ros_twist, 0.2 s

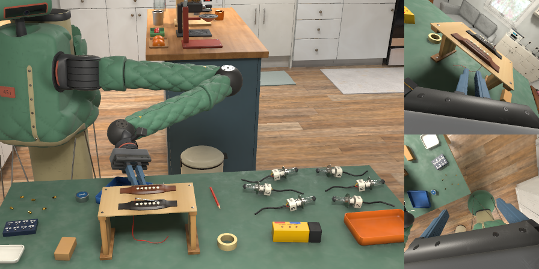R 539 70 383, 0 0 -100, 0 -100 0, 110. L 625 569 122, 82 43 -37, 54 -80 27, 15. Camera 1779 874 834, -90 -10 -43, -10 99 0

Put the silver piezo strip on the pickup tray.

right_twist: {linear: {x: 0.002, y: 0.000, z: -0.001}, angular: {x: 0.00, y: 0.00, z: 0.00}}
right_gripper: {position: 0.110}
left_twist: {linear: {x: 0.003, y: 0.014, z: 0.078}, angular: {x: -0.50, y: 0.34, z: 0.42}}
left_gripper: {position: 0.015}
